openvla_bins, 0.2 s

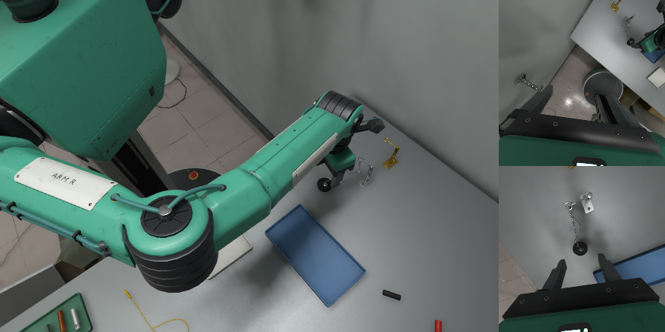R 190 13 744, 13 52 84, 38 76 -53, 62. L 116 -408 643, 12 53 84, -46 78 -42, 110. Camera 744, -12 -52 -84

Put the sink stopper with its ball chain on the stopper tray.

130 131 135 128 128 128 144 128 128 128 128 128 128 255
